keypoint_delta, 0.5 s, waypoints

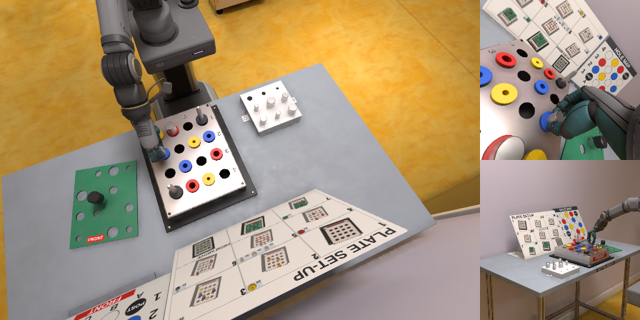R -221 577 262, 0 100 0, 19 0 -98, 14, tips 13 25 104, 18 53 106, 3 52 105. Base. Camera 660, -1 93 37, 100 1 0

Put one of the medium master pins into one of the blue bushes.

R500503500499500510502499491t500495500i500505500m500506500 B500500500
